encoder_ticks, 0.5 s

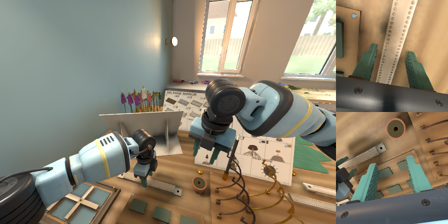R joints 126 47 -74 118 95 -102 116, 462 -202 225, 13 1 -99, -70 -71 -10, 44. L joints 112 3 -90 66 -98 86 123, 568 -16 28, 0 0 -100, 87 -50 -1, 44. Torso joints 352. Base. Head -14 26. Camera 222 -22 516, 87 -22 -44, -24 -97 0
3481,2586,1200,3387,3133,885,3366,44,3320,2088,1025,2802,932,3029,3448,44,352,0,0,2048,1888,2343

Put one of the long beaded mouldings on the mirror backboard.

3481,2586,1200,3388,3133,885,3366,44,3301,2083,1015,2789,920,3010,3442,44,352,0,0,2048,1888,2343
